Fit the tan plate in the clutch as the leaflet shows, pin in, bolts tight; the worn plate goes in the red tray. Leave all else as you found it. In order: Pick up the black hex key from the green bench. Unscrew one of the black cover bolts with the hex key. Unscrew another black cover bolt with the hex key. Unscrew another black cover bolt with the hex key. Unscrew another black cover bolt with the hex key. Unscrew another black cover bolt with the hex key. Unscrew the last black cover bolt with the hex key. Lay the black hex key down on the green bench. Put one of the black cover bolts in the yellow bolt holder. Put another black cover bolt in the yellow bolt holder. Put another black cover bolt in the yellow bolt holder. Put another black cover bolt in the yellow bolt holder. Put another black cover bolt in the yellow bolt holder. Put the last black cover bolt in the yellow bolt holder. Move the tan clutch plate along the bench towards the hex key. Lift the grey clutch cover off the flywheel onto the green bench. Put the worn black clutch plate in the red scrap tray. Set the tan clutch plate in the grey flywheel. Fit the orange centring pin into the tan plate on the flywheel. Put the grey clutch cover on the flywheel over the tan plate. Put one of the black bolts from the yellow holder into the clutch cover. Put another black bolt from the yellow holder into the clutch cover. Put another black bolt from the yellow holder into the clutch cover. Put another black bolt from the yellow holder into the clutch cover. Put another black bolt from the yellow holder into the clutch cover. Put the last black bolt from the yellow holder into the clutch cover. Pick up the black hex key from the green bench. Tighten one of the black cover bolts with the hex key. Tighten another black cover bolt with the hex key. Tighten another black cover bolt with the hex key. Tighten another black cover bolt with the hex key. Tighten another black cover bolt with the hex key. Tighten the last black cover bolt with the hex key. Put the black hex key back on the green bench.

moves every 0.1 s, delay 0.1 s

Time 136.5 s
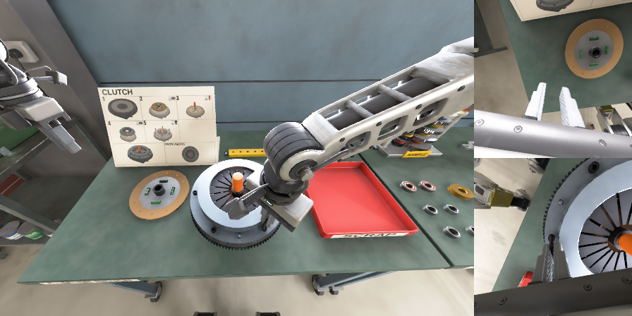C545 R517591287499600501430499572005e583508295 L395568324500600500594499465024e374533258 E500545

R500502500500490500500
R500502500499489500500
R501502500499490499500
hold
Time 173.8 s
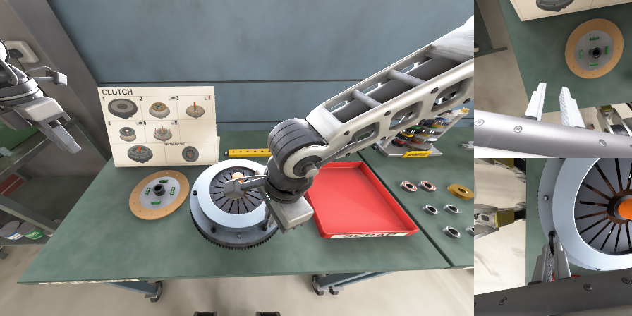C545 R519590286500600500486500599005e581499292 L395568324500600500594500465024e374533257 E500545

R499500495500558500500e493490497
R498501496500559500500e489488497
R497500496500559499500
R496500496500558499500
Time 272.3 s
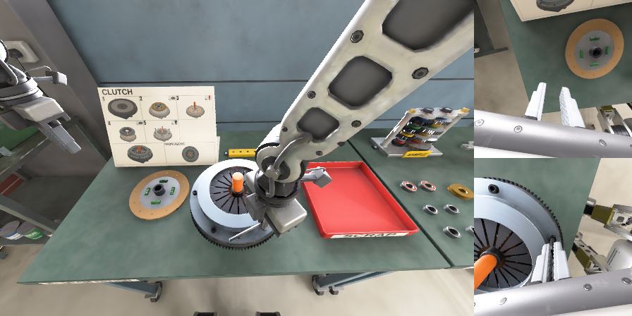C545 R515590285500600500545500410005e538469268 L395568324500600500594500465024e374534258 E500545

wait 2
R500497500
R500496500
R499498500500503500500
R499501500500505500500
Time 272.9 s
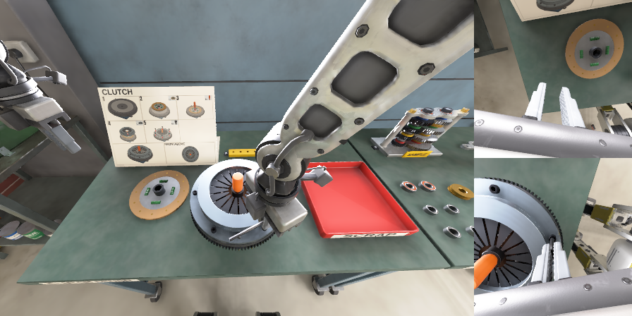C545 R515589285500600500544500410005e539469267 L395568324500600500594500465024e374534258 E500545

R499502500
hold
hold
hold
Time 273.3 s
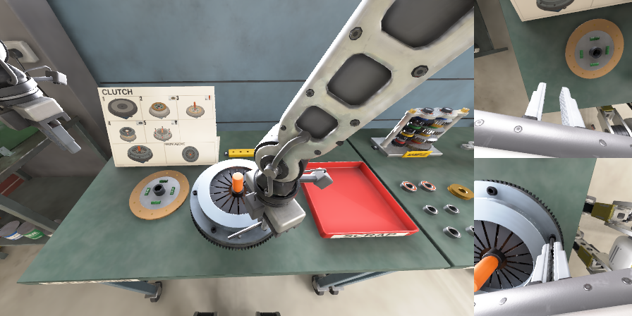C545 R515590285500600500541500409005e538469267 L395568324500600500594500465024e374534258 E500545

R500501500
R500502500500499500500
R501502499500494500500
R501501499500488500500
R500501499500486500500
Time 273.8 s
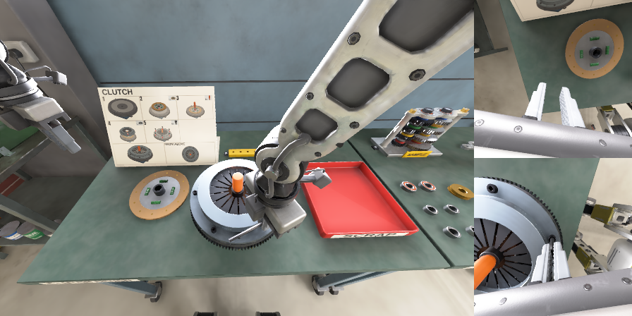C545 R515591285500600500549500413005e538469268 L395568324500600500594500465024e374534258 E500545

R501500499500485500500
R501500499500485500500
R501500499499485500500
R501500499499485500500
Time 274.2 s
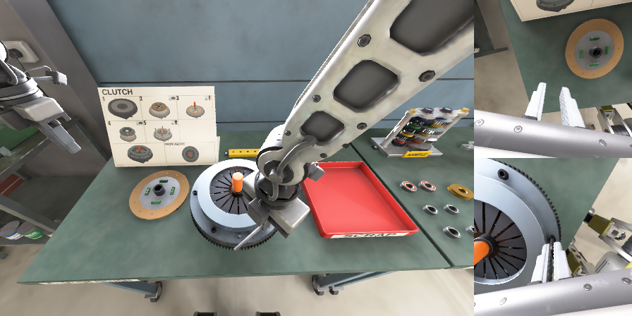C545 R515591285500600500567500426005e540470269 L395568324500600500594500465024e374534258 E500545

R501500499500486500500
R501500499500486500500
R501501499500485500500
R501501499500485500500
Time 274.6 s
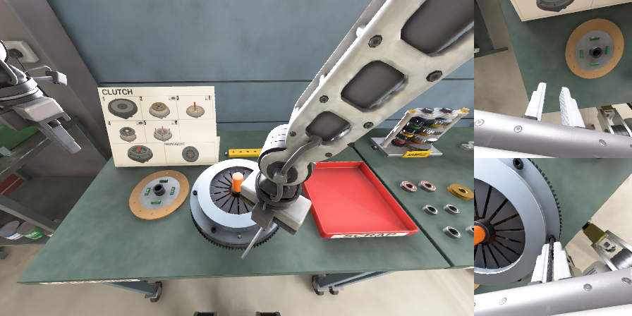C545 R515591285500600500582501443005e542470270 L395568324500600500594500465024e374534258 E500545

R501501499499486500500
R501500499499486499500
R501501499500485500500
R501501499500485500500
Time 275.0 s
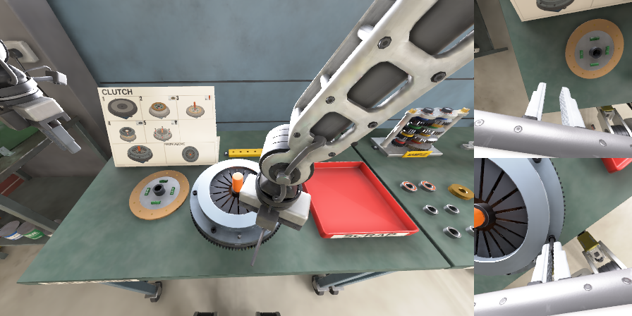C545 R515591284500600500592500460005e544471272 L395568323500600500594500465024e374534258 E500545

R502500499499486500500
R502500499499486500500
R502500499500485500500e510503506
R502501499500485499500
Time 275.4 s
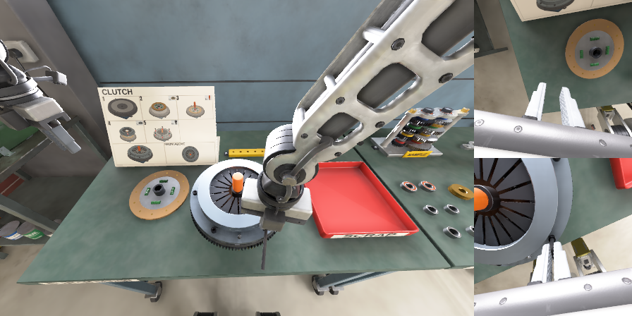C545 R516591284499600501599501485005e548472274 L395568324500600500594500465024e374534258 E500545

R502501499499486499500
R502501499499486499500
R502501499499485500500
R502501499500485500500
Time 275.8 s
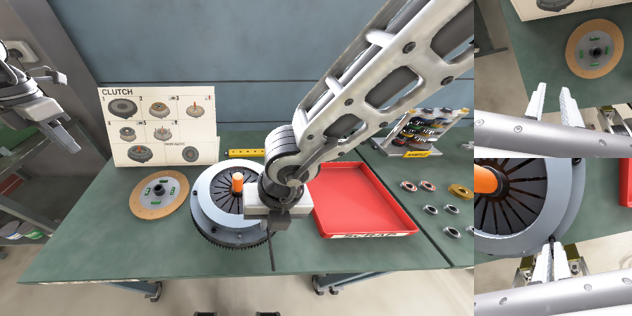C545 R516591284500600500600500504005e550473275 L395568324500600500594500465024e374534258 E500545

R502501499500486499500
R502501499499486499500
R502501499499487499500
R502501499499495500500
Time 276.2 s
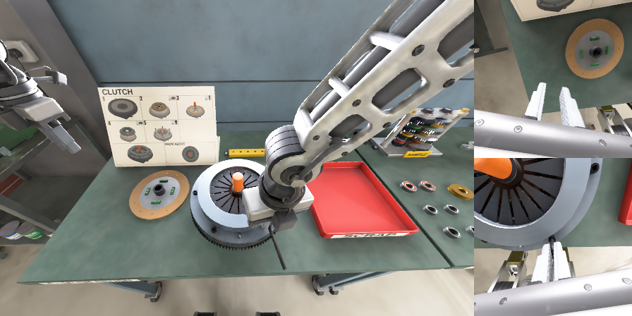C545 R517591284500600500596500528005e554474277 L395568324500600500594500465024e374534258 E500545

R501502499499504500500
hold
R501501499500502499500
hold
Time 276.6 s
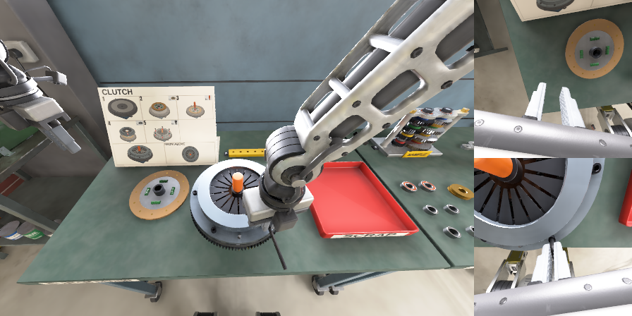C545 R517591284499600500597501525005e553474277 L395568323500600500594500465024e374534258 E500545

hold
R502501500499477499500
R503501501499452499500
R503501502499443500500
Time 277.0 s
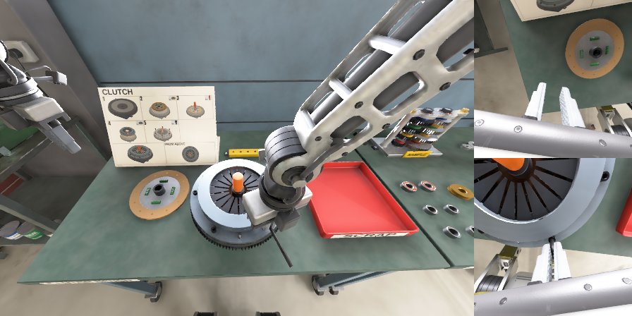C545 R517591285500600500582500557005e558477281 L395568324500600500594500465024e375534258 E500545

R503501502499442500500
R502501502500442500500e519515512
R501501502500442500500
R501500503500442500500
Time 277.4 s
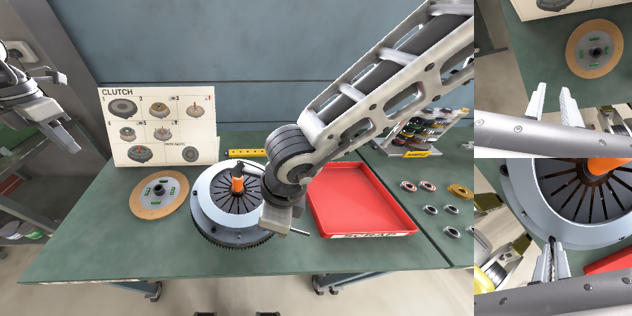C545 R518591286500600501509500600005e567484286 L395568324500600500594500465024e374534258 E500545

R500500503499442500500e514515508
R499500503500442500500
R499500502500442500500
R498500502500442500500e507512506
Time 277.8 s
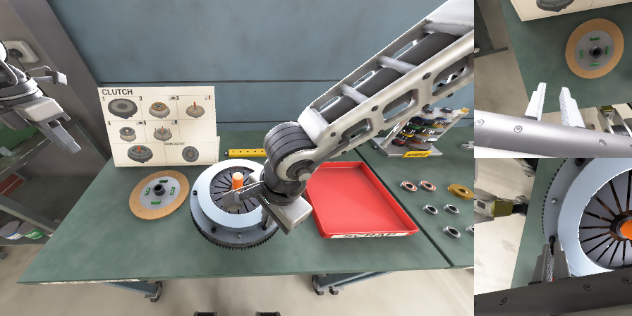C545 R517591287500600500429500571005e573490289 L395568324500600500594500465024e374534258 E500545

R498500502500442500500
R498500501500441500500e504510505
R497500500500441500500
R497500500500442500500
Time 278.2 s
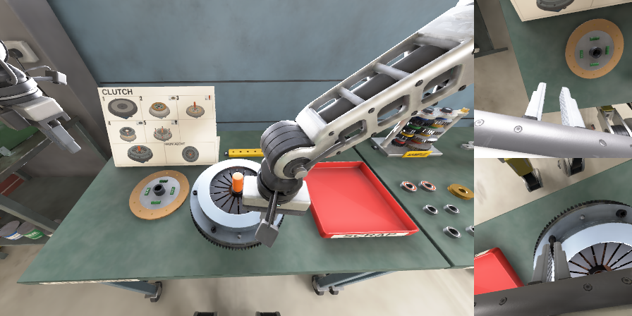C545 R516591287500600500401500490005e575495292 L395568324500600500594500465024e374534258 E500545

R497500499500442500500e503508504
R498500499500442501500
R498499498500446500500e502506503
R499496499500468500500
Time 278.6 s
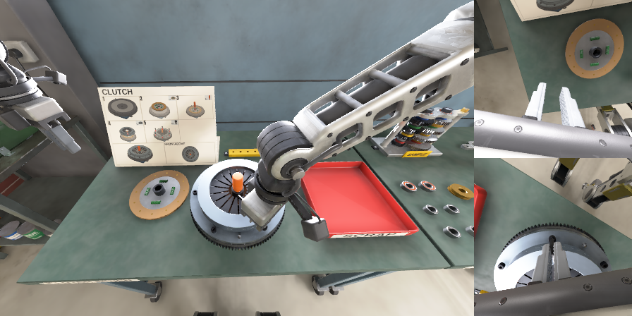C545 R515591287500600500442500418005e576499293 L395568324500600500594500465024e374534258 E500545

R500492500500495500500
R501494501500525500500
R502498502500548500500e497490495
R502500502500557500500
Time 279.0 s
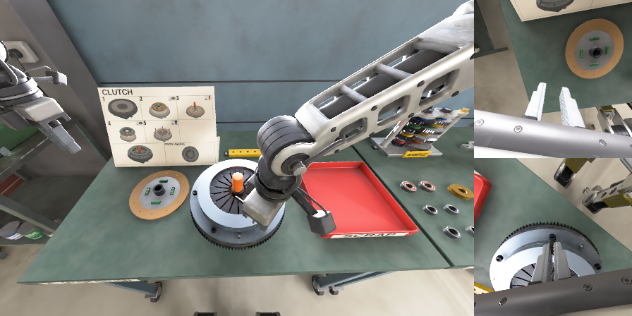C545 R515589287500600500421500438005e576496292 L395568324500600500594500465024e374534258 E500545

R502500501500558500500e495489495
R503501500500558500500
R503501500500559500500e494488494
R503500499500559500500
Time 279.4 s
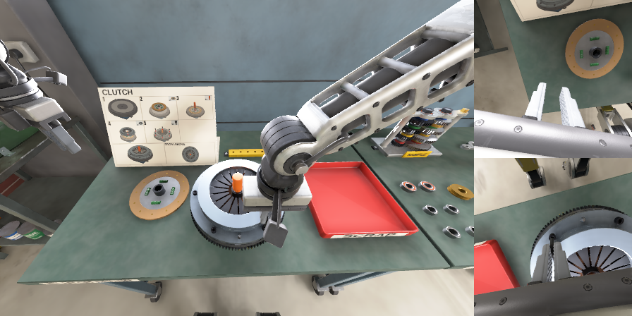C545 R516589287500600500402500522005e574491290 L395568324500600500594500465024e374534258 E500545

R503500498500558499500
R502500498500558499500e490486492
R502500498500558500500
R501500497501559500500e487484490
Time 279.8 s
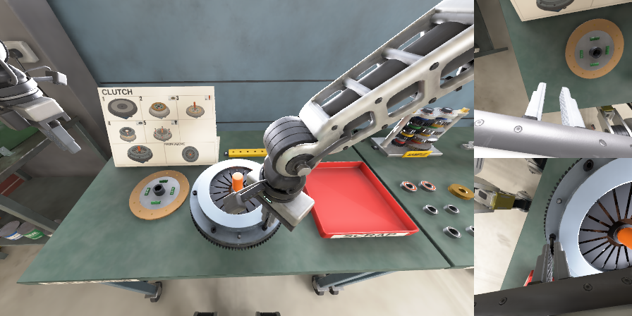C545 R518589287500600500455500589005e571485286 L395568323500600500594500465024e374534258 E500545

R501500497501559500500
R500500497500558500500e481483489
R499500497500558500500
R499500498500558499500
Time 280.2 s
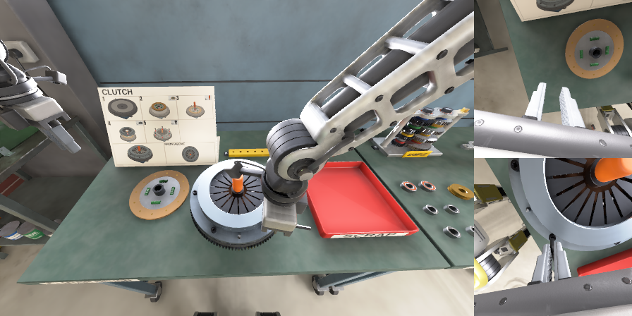C545 R518589285500600500530500595005e565480283 L395568324500600500594500465024e374535258 E500545

R499501498500559499500
R498501499500559500500e473485484
R497500499500558500500
R497500499500558500500
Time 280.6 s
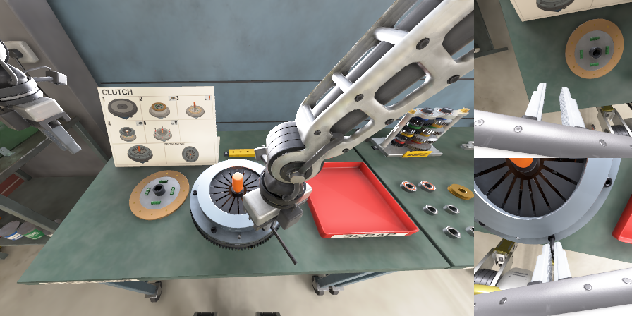C545 R517590285500600500593500537005e554474277 L395568324500600500594500465024e374534258 E500545

R497500500500558500500
R497500501500558500500
R498500501500558499500
R498500502500558499500
